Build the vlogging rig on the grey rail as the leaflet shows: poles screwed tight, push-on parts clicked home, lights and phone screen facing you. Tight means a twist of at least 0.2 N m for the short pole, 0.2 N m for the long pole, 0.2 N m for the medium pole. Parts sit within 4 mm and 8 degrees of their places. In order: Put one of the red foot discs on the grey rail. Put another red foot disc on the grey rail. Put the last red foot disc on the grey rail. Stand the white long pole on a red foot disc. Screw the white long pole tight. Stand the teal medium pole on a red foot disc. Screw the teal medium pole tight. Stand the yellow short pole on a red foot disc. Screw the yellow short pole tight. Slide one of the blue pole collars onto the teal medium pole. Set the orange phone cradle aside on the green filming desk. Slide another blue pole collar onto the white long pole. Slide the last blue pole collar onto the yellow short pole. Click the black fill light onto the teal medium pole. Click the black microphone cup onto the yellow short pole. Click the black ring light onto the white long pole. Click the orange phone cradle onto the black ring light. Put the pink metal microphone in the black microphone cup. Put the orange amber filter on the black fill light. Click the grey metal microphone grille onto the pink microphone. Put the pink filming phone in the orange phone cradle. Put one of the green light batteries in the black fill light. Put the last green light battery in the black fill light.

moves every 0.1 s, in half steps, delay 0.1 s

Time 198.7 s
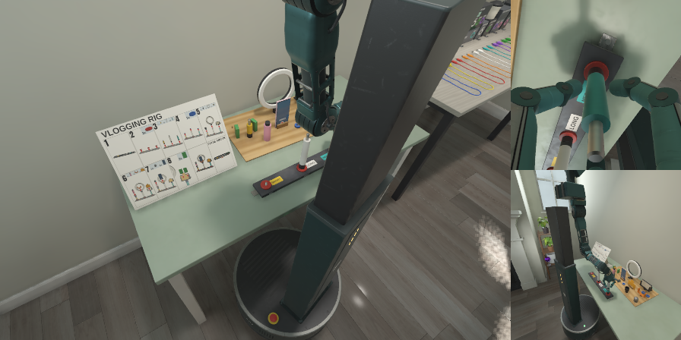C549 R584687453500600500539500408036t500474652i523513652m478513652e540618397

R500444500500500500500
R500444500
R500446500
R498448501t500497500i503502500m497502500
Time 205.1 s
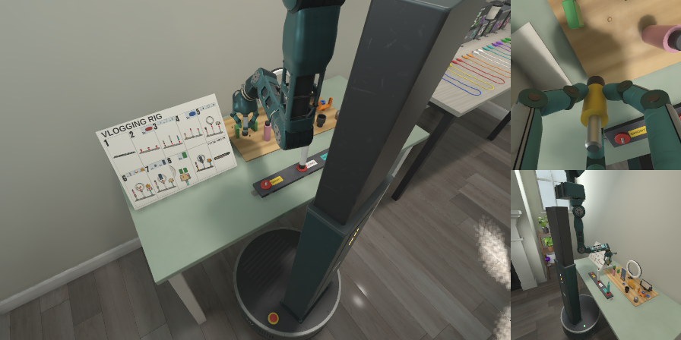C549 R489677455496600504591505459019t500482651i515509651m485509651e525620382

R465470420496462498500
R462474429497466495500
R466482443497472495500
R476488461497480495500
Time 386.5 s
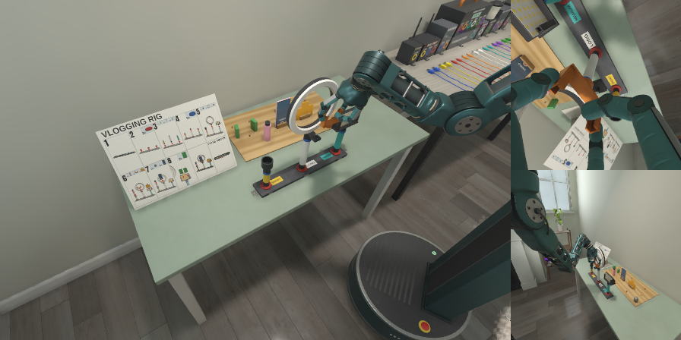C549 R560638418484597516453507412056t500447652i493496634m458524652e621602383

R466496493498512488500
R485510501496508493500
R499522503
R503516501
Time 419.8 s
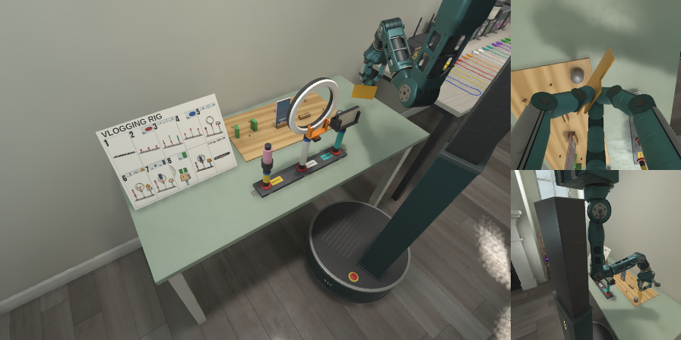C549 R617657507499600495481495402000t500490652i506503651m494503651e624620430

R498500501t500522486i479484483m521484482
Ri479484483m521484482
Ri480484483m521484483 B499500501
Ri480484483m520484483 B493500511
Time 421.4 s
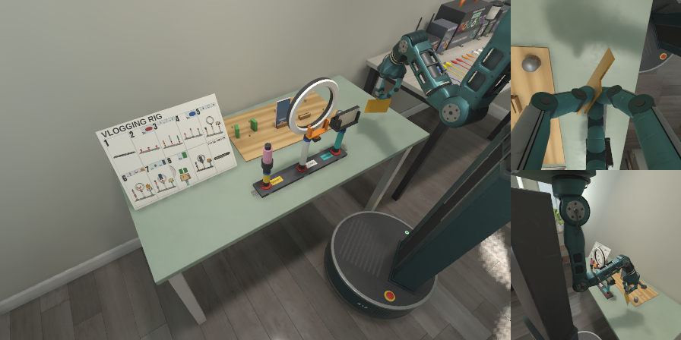C549 R627657479500600495503495400000t500490652i506503652m494503651e648620408

Ri481483484m519483484 B471499515
Ri481483484m519483484 B487500506
Ri481483484m519483483
Rt500523485i481483484m519483483
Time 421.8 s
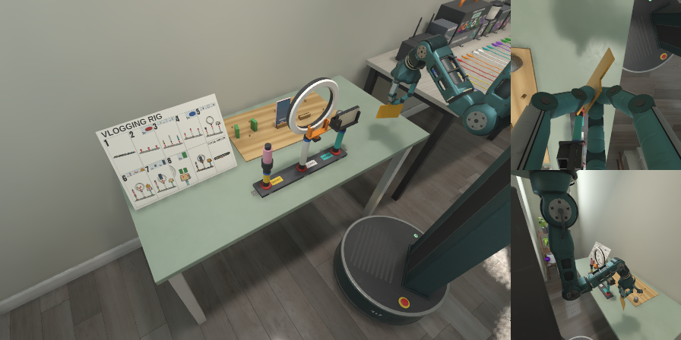C549 R634657473500600495507495400000t500490652i506503652m494503651e659620400

Ri482483484m519483483
Ri482483484m519483483
Ri482483484m519483483
Ri482483484m518483484
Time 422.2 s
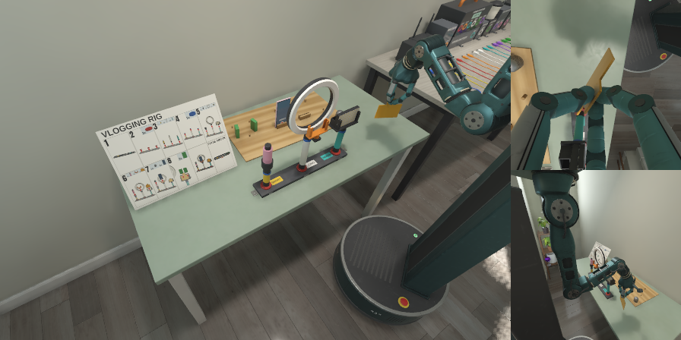C549 R633657473500600495507495400000t500490652i506503652m494503651e659620401

Ri482483484m518483484
Ri482483484m518483484
Ri482483485m518483484
R499498498i482483485m518483484
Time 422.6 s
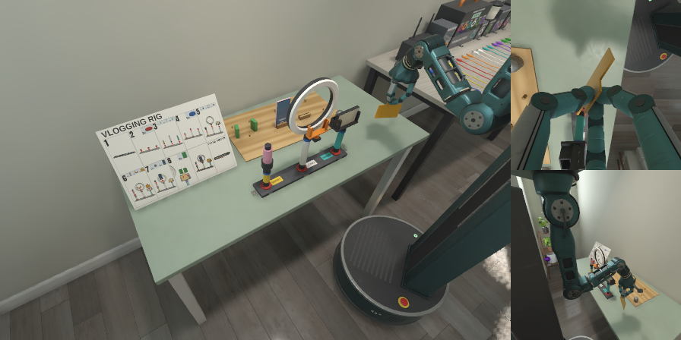C549 R633657473501600495507495400000t500490652i506503652m494503651e659620401

R484492503504496499500i482483485m518483484
R463482508508490497500i482483485m518483484
R439472512510484499500i483483485m518483484
R420462512512482498500i483482485m518483484
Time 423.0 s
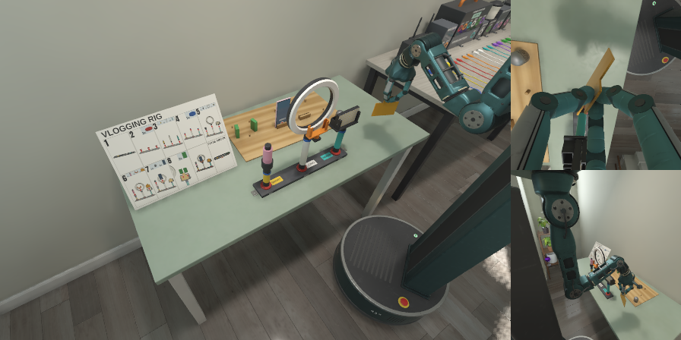C549 R628655474502600499512499401000t500490652i506503652m494503651e658620402

R413452506512480498500i483482485m518483484
R416446497512480498500i483482485m517483485
R423440484509480501500i483482485m517483485
R427434472503478503500i483482485m517483485
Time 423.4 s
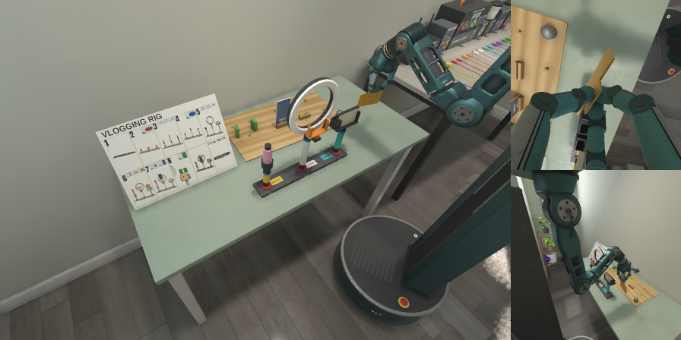C549 R609644475503600509527508404000t500490652i506503652m494503652e652619409

R435436459499478503500i483482485m517483485
R442442446496478501500t500524485i483482485m517483485
R447458431492478503500i483482486m517483485
R452476421490480501500i483482486m517483485
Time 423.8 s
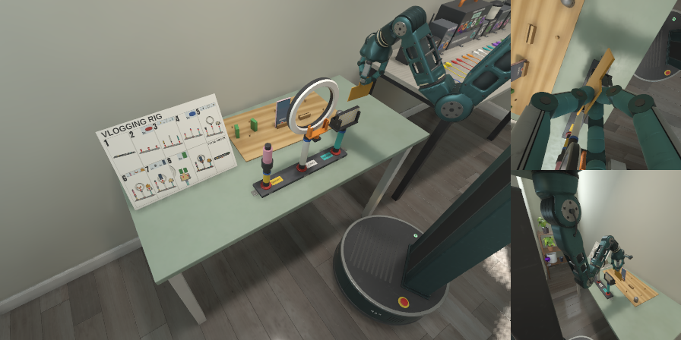C549 R595631465500600509542508410000t500490652i506503652m494503652e643618413

R463496428490484501500i484482486m517483485
R474514441491488499500i484482485m517483485
R486526465i484482485m517482485
R494530487498498501500i484482485m516482485
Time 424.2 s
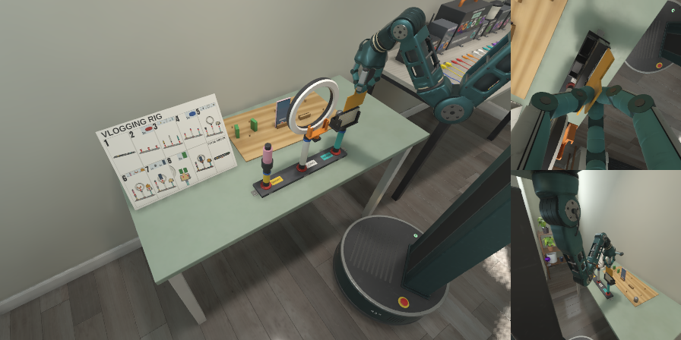C549 R587632449500600502552502415000t500490652i506503652m494503652e641618410

R500520500t500524484i484482485m516482485
R503508501498500501500i484482485m516482485
Ri484482485m516482485
Ri484482485m516482485
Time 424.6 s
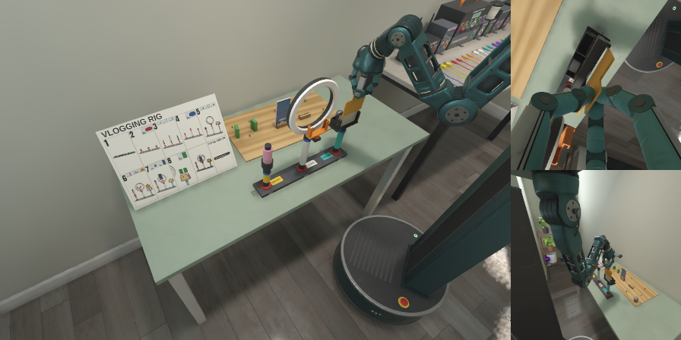C549 R587634449499600502553502415000t500490652i506503652m494503652e643618409

R498500501i484482485m516482485
R496506501i485482486m516482485
R497510503499502498500i485482486m516482485
R499512503i485482486m516482485
R499512503i485482486m516482486
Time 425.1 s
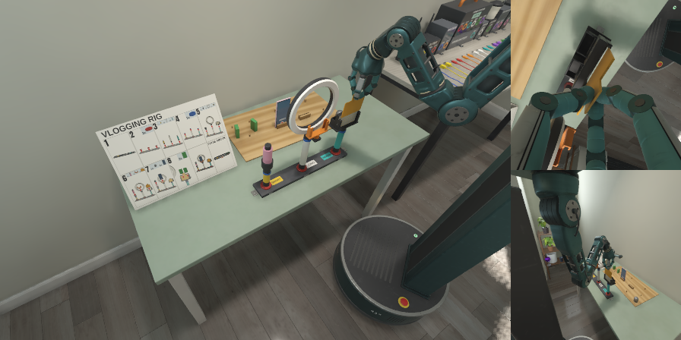C549 R587636450500600501552501415000t500490652i506503652m494503652e643618409

R500512500i485482486m515482486
R502510499i485482486m515482486
R502508499i485482486m515482486
Ri485482486m515482486
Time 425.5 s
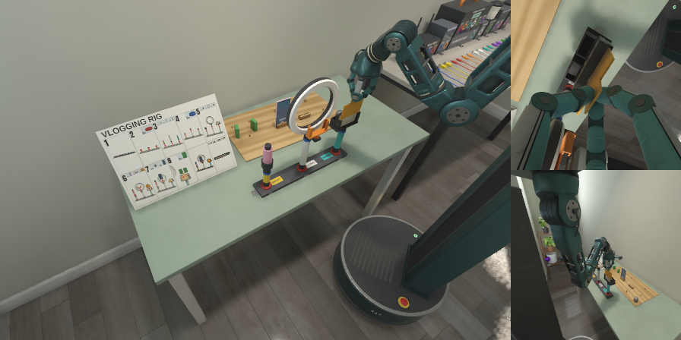C549 R587638450500600501552501414000t500490652i506503652m494503652e644618409

R500500500i485482486m515482486
Ri485482486m515482486
R500500500i486482486m515482486
R500510500i486482487m515482486
R500520500i486481487m515482486
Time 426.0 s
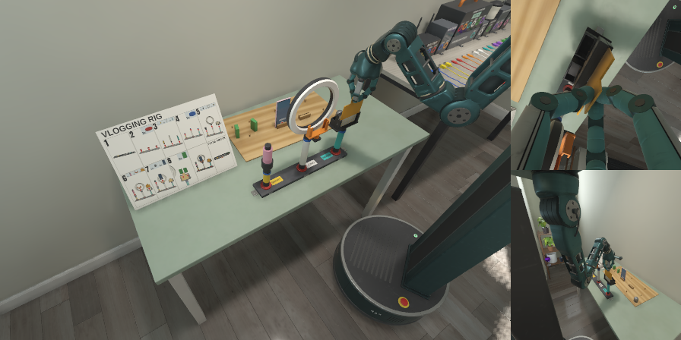C549 R587639450500600501552501415000t500490652i506503652m494503652e644618409

R500526500i486481487m515482486
R500526500i486481487m515482486
R500526500i486481487m514482486
R500526500i486481487m514482486
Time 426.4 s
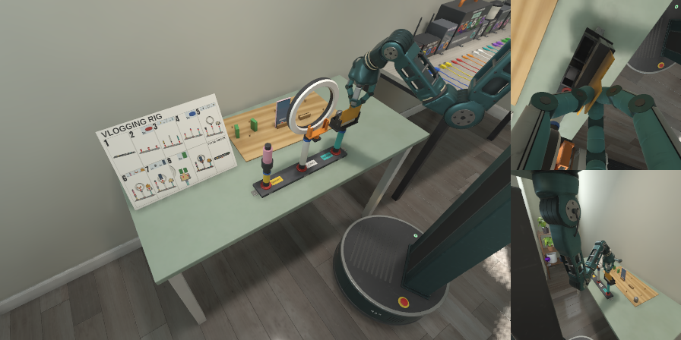C549 R587644450500600501552501414000t500490652i506503652m494503652e647619407

R500524500i486481487m514482487
R500520500i486481487m514482487
R500512500i486481487m514482487
Ri486481487m514482487
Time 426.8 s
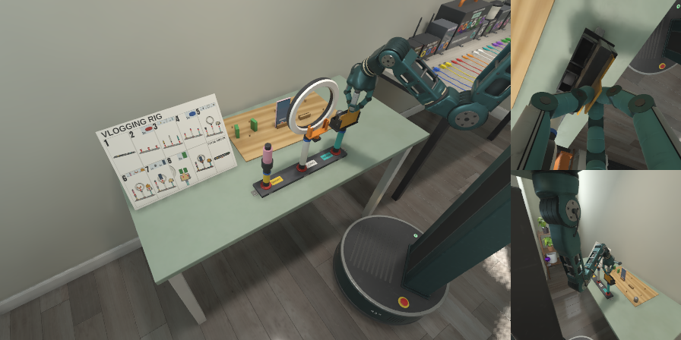C549 R587649450500600501552501414000t500490652i506503652m494503651e649619406

Ri486481487m514482487
Ri486481487m514481487
Rt500520488i487487490m513487490
Rt500508496i496494497m504494497
Rt500499500i501500500m499500500
Rt500499500
Rt500499500i501501500m499501500
Rt500499499i502501499m498501499
Rt500496499i506503500m494503500
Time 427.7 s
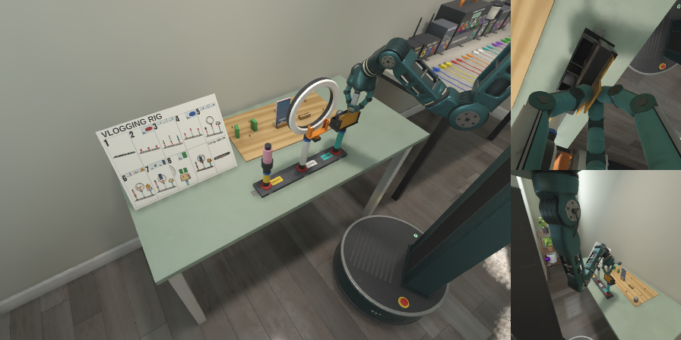C549 R587649450500600501552501414004t500487653i508504652m492505652e649619406

Rt500492499i510506500m490506500
Rt500493500
Rt500497501i505503501m495503501
R500498500m499501501
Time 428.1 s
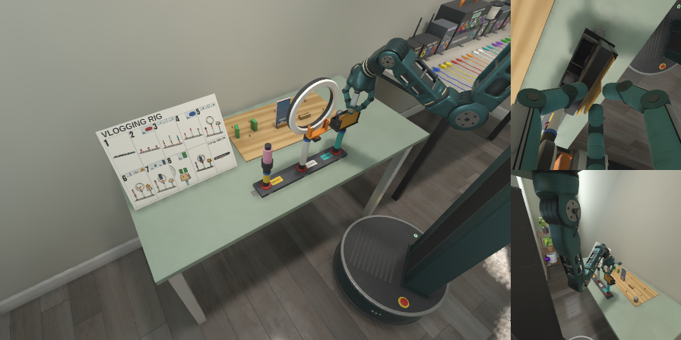C549 R587650450500600501552501414022t500480652i516509652m483510652e649619406

R500482500
R500462500t500498500i502501500m498501500
R496458508t500492500i507504500m493504500
R490462520501504502500t500487500i512507500m488507500
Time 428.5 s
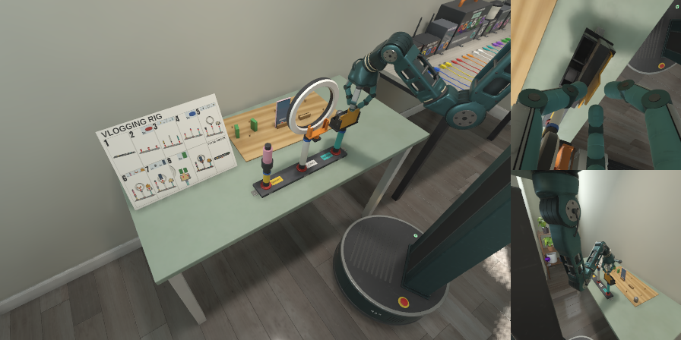C549 R587644450500600501552501415025t500479653i518510653m482510653e648619407

R488468546499510503500t500487500i512507500m488507500
R488474572499514503500
R499492591498520501500i504502500m496502500
R513512599500524500500t500499500
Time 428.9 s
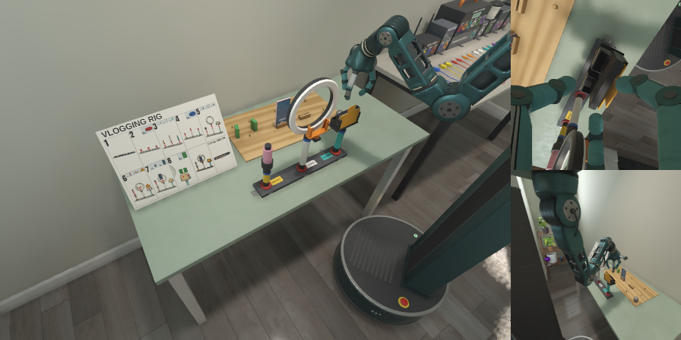C549 R584638462498600501545501410053t500465653i530517653m470517653e640617413

R525526599500524500500
R532536595502524499500
R535540590501522497500
R536540583501522497500
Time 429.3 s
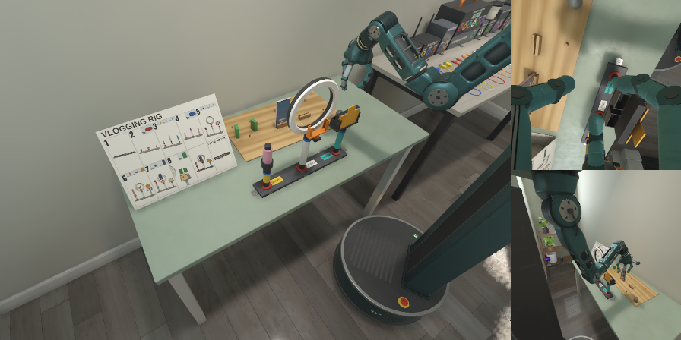C549 R590644483499600500527500404054t500464653i531518653m469518653e637614422

R531532566502518499500
R522524547502512499500
R513514525502506499500
hold
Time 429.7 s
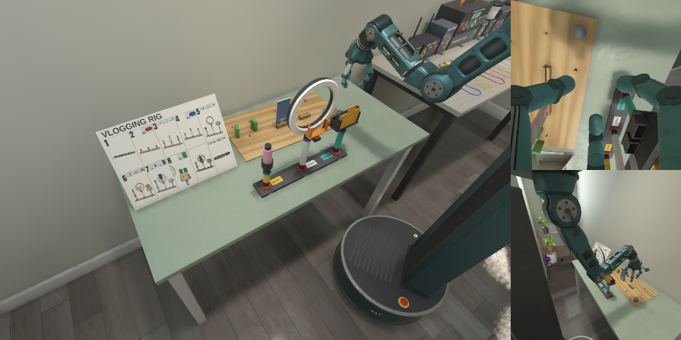C549 R596651497500600500516500401054t500464653i531518653m469518653e637612429

hold
hold
hold
R498506501e500506500
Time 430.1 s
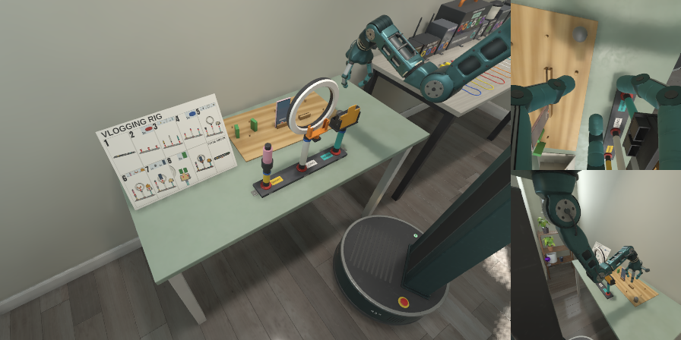C549 R596651497500600500516500401054t500464653i531518653m469518653e637612429

R500518500e500518500
R500532500e500532500
R500542500e500540500
R500550500e501542497
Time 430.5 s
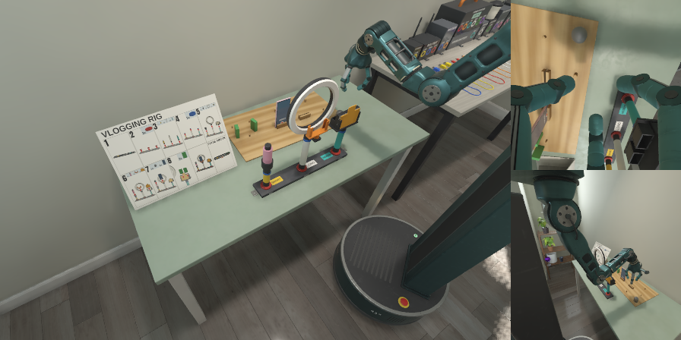C549 R596656497500600500516500401054t500464653i531518653m469518653e638616429

R500550500e501542497
R500544500e500542500
R500540500e500542500
R500542500e500542500
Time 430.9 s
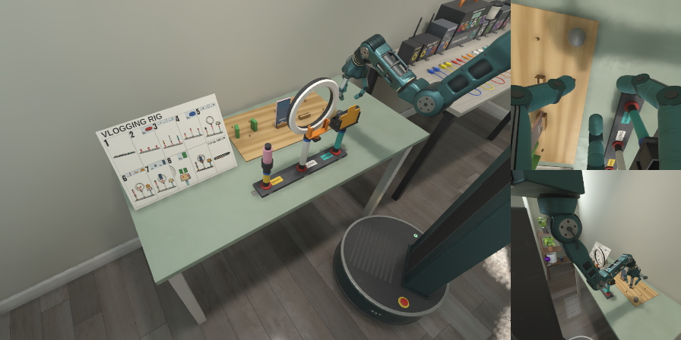C549 R596667497500600500516500401054t500464653i531518653m469518653e638625429

R500542500e500542500
R500538500e500542500
R500540500e500542500
R500542500e500542500
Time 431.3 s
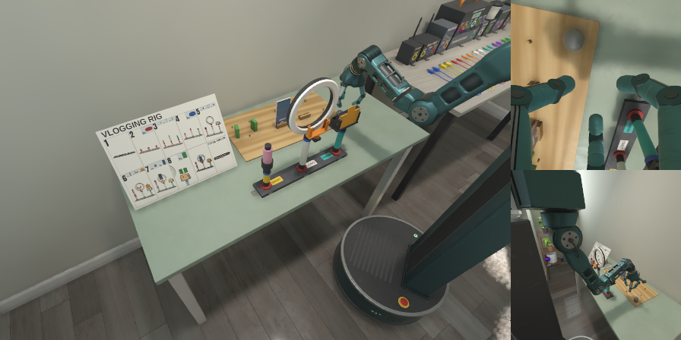C549 R596676497500600500516500401054t500464653i531518653m469518653e638635429

R500540500e500542500
R500538500e500542500
R500530500e499540503
R500516500e499526503
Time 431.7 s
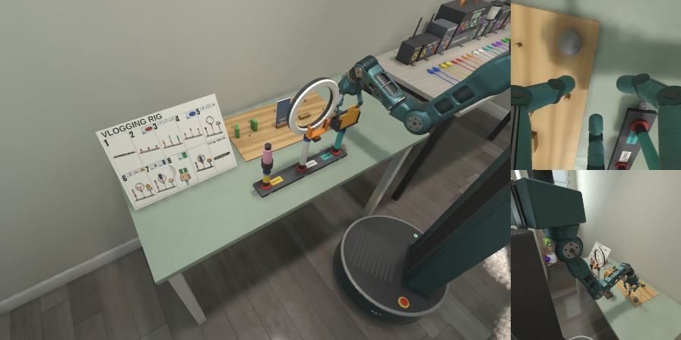C549 R596685497500600500516500401054t500464653i531518653m469518653e638644429

hold
hold
hold
hold
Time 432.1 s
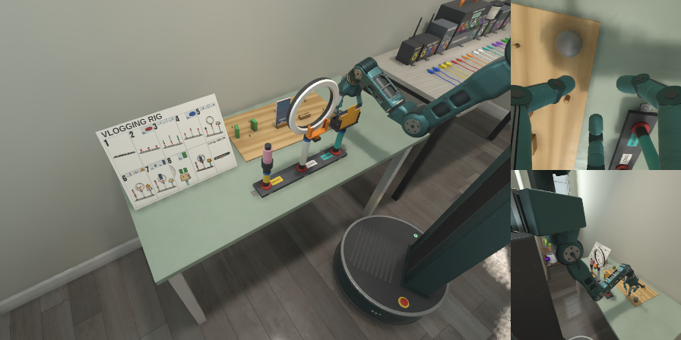C549 R596686497500600500516500401054t500464653i531518653m469518653e637647429

R503502516500504500500
R508504535500510500500
R511504551500514500500
R512508559500514500500
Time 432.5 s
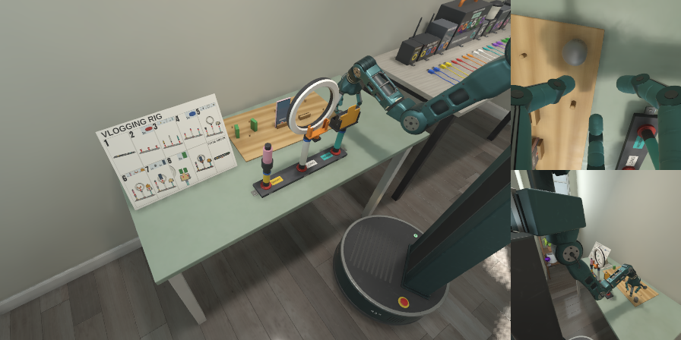C549 R597686502500600500511500401054t500464653i531518653m469518653e637646431

R512512553500512500500
R509516539500510500500
R505522520
R501524504
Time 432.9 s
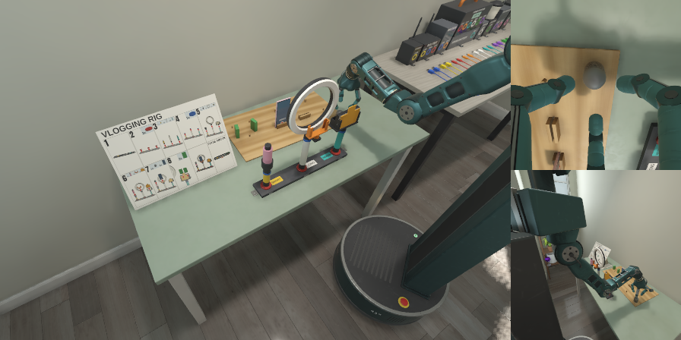C549 R600689512500600499502499400054t500464653i531518653m469518653e635642439

R500516500
hold
hold
hold
R500518500
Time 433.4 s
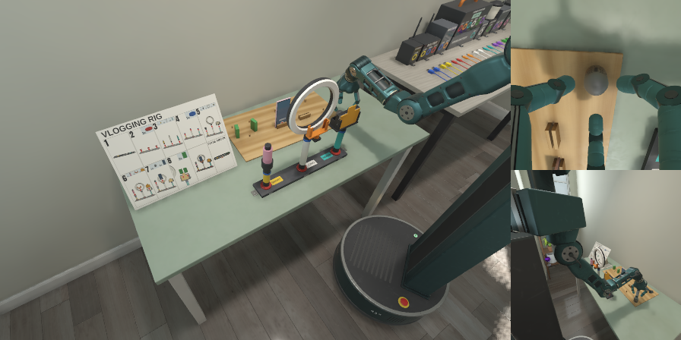C549 R600692512500600500502500400054t500464653i531518653m469518653e635642439

R500536500501500502500
R500544500
R500544500
R500536500
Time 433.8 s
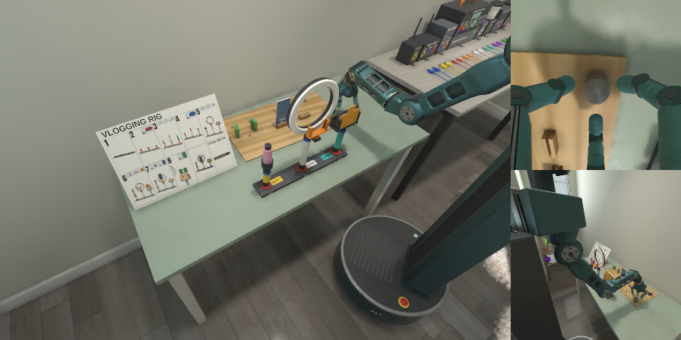C549 R599698512500600500502500400054t500464653i531518653m469518653e635642439

R499524498
R499512498
hold
R500500500
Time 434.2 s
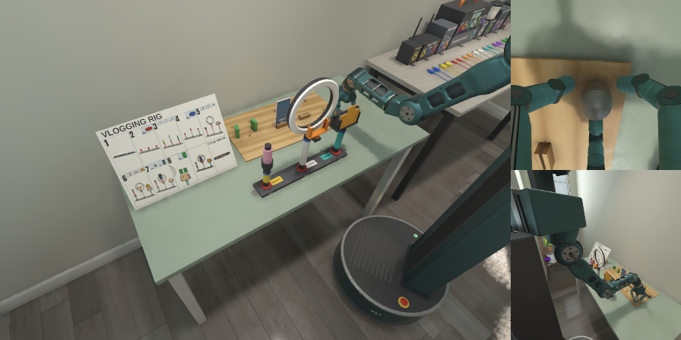C549 R599704512499600500502500400054t500464653i531518653m469518653e635642439

Rt500503500i497498500m503498500
Rt500509500i493496500m507496500
Rt500512500i489494500m511494500
Rt500512500i489494500m511494500
Rt500513500i489494500m511494500
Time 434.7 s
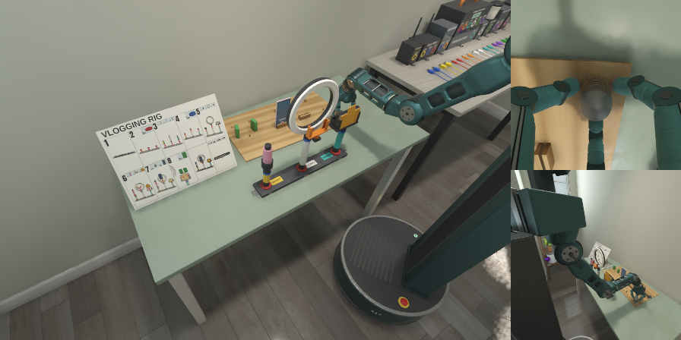C549 R599704512499600500502500400040t500472653i525514653m475514653e635642439

Rt500507497i491495496m509495496
Rt500523487i471483480m529483480
Rt500536474i457475460m543475460
R500498500t500539471i454474454m546474454
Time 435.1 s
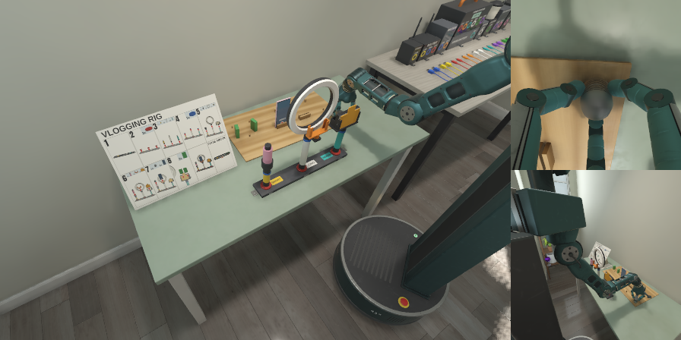C549 R599704512499600500502500400030t500477653i520512653m480512653e635642439

R500486500i455474455m545474456
R500476500t500538473
R500482500i455474456
Rt500537474
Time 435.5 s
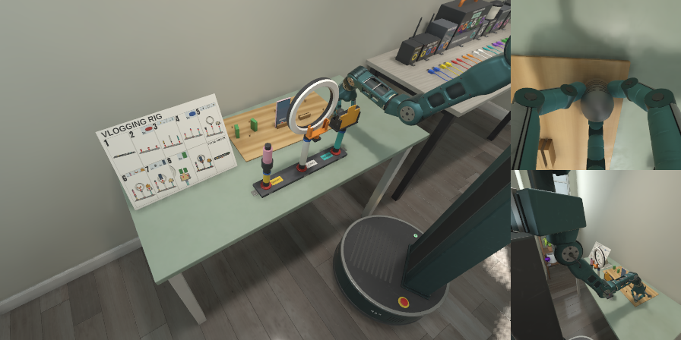C549 R599701512499600500502500400028t500479651i520512652m480511652e635643439

hold
hold
R484488491500496500500
R466474480498492501500
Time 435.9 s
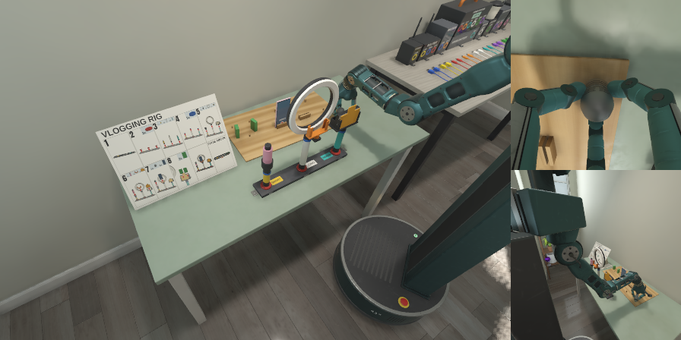C549 R599701512499600500503500400028t500479651i520512652m480511652e635642439

R449460467498488501500
R437448458498486501500
R431444454499486503500
R431440452499484503500
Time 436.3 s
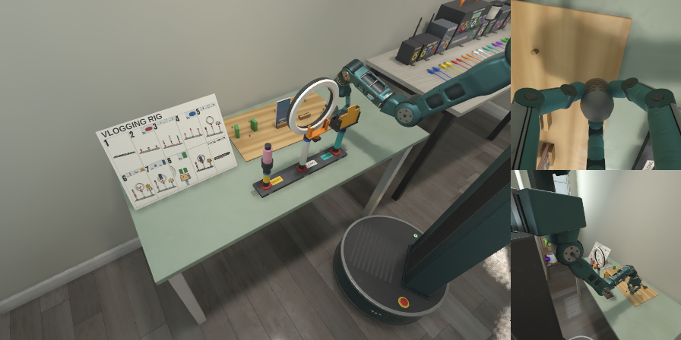C549 R587691504499600499512499401028t500479651i520512652m480511652e632642436

R433438451499484503500
R434438448497484503500
R437438445497484505500
R441436444499484504500
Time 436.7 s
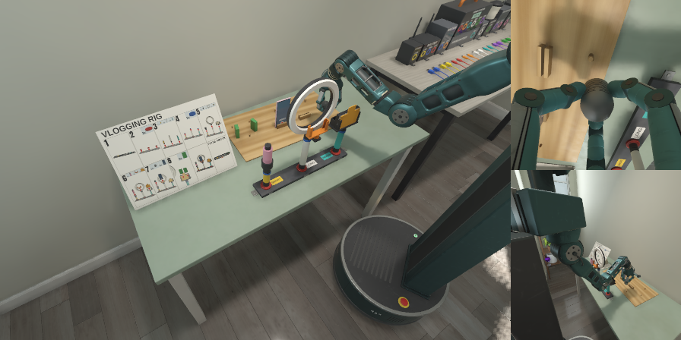C549 R572677493497600498524499403028t500479651i520512652m480511652e625641434

R445434443499484504500
R446434440500484506500
R448434440500484506500
R450434439500484506500
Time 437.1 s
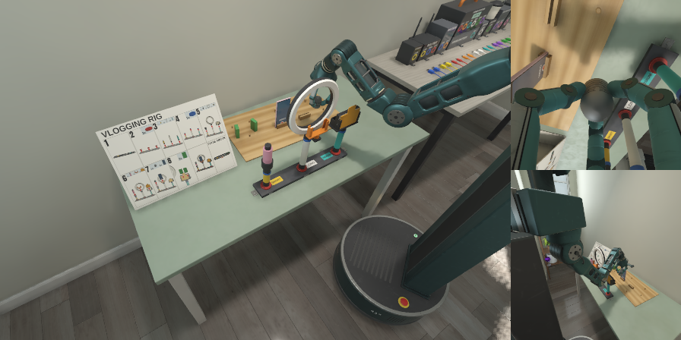C549 R560663480493600498536501407028t500479651i520512652m480511652e618638431

R452432438500486506500
R451434436500486506500
R450434434502486506500
R450436434502488506500
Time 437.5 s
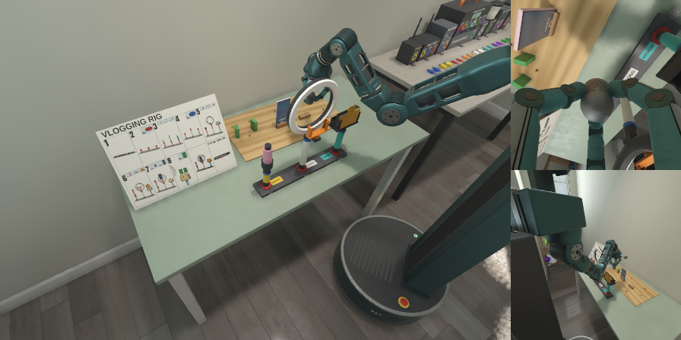C549 R549648466488599498546504411028t500479651i520512652m480511652e610634428

R448442433501490504500
R441448433503490501500
R433456434502490499500
R427462434502492499500
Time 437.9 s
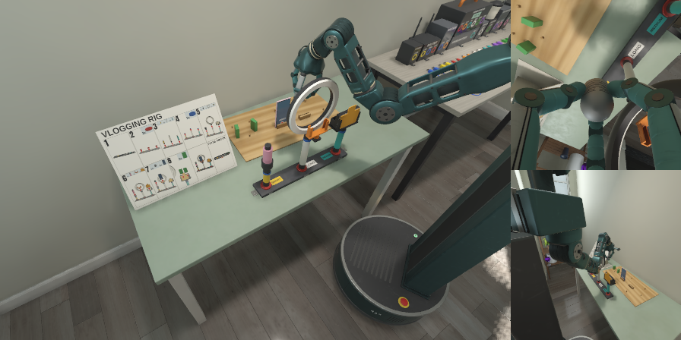C549 R536636451486599499553507415028t500479651i520512652m480511652e600627423

R423472435501494497500
R421478434500494494500
R421484434500496494500i454474455m545475457
R422488431500496494500i454474455m545475457
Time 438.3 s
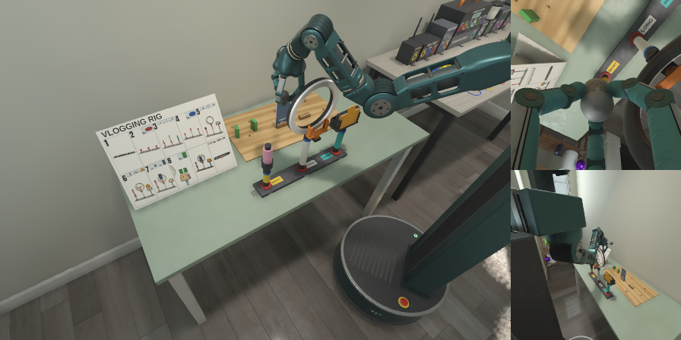C549 R517630435491600499557505418028t500479651i520512652m480511652e585612413

R430498424501498491500i454474455m545475457
R441510421501500491500t500537475i454474455m545475457
R468528418500502494500i454474455m545476457
R495542422501502496500i454474455m545476457
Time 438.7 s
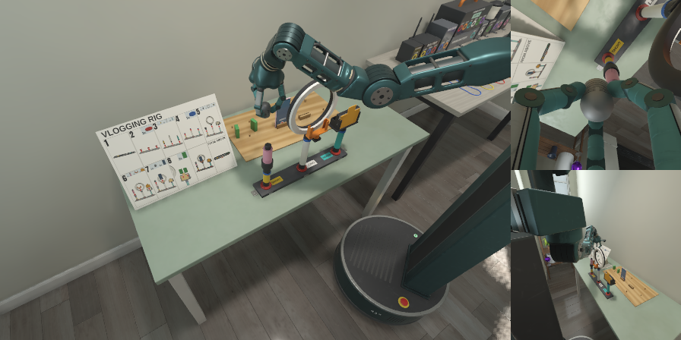C549 R505631420497600500558501419028t500479651i520512652m480511652e579600405

R516552440499502496500i454474455m545476457
R528556463i454474455m545476457
R522552484i454474455m545476457
R509538495i454474455m545476457
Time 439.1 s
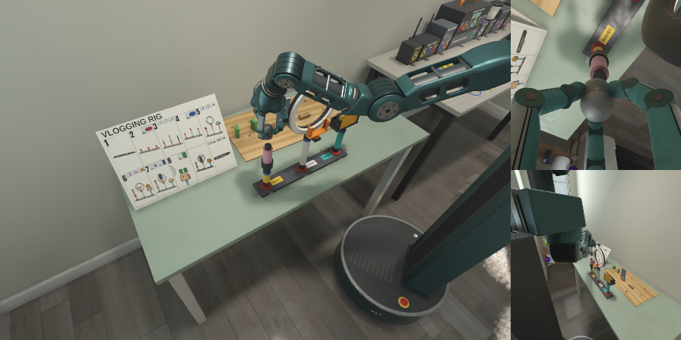C549 R509642408500600499557500418028t500479651i520512652m480511652e581605398

R502520499i454474455m545476457
Ri454474455m545476457
Ri454474455m545476457
Ri454474455m545476457
Ri454474455m545476457
